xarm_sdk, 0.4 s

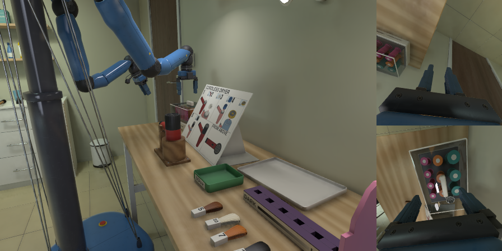R 599 -67 210, 1 1 -100, 97 -26 0, 94. L 514 238 193, 41 -9 -91, 7 100 -7, 30. Base. Camera -310 -1094 377, 64 72 -26, 74 -67 -3
right.set_servo_cartesian([599.0, -67.1, 210.1, 179.8, -0.7, 75.1])
right.set_gripper_position(848)
left.set_servo_cartesian([513.6, 237.6, 192.7, -175.5, 24.7, 177.9])
left.set_gripper_position(272)
base.move(0.0, 0.0, 0.0)

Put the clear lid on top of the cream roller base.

right.set_servo_cartesian([576.6, -63.8, 222.4, 180.0, -0.6, 75.1])
right.set_gripper_position(850)
left.set_servo_cartesian([513.3, 237.6, 193.0, -175.5, 24.8, 177.9])
base.move(0.0, 0.1, 0.0)
